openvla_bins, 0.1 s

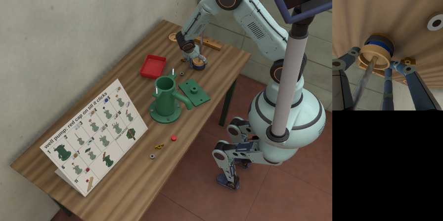R 153 -292 1613, 26 16 95, -85 -42 31, 46, tips 0 -74 146, 5 7 147, -8 7 147. Base. Camera 1897, 0 -60 -80

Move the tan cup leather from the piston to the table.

128 128 128 128 128 128 52 128 128 128 129 128 129 128 128 128 128 128 128
